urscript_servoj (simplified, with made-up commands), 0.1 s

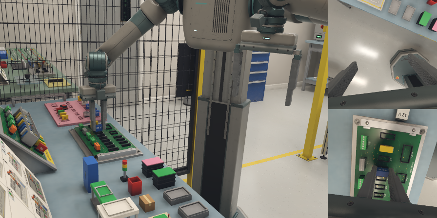R joints 25 41 -39 113 48 -103 166, 494 -283 53, 0 0 -100, -86 51 0, 28. L joints 77 58 -71 114 -93 100 -125, 542 334 298, 0 0 -100, 0 -100 0, 128. Torso joints 884. Base. Camera 1381 531 514, -82 -48 -30, -52 86 4
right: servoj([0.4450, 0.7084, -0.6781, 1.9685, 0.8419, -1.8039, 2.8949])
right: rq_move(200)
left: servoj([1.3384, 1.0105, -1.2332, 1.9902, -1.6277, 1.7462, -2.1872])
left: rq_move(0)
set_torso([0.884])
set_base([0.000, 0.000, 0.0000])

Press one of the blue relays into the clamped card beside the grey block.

right: servoj([0.4207, 0.7042, -0.6880, 1.9366, 0.8155, -1.7628, 2.8753])
right: rq_move(255)
left: servoj([1.3389, 1.0062, -1.2343, 1.9839, -1.6285, 1.7473, -2.1892])
set_base([0.000, 0.000, -0.0001])
